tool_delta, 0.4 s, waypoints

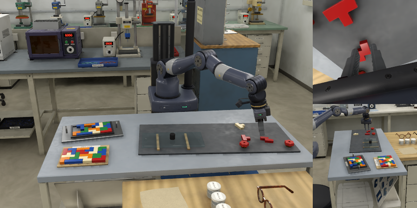R 471 664 1292, 21 98 -4, 18 0 98, 24. Base. Camera 716, 0 38 92, 100 0 0

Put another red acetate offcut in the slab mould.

R504500522500499501500 B500500500
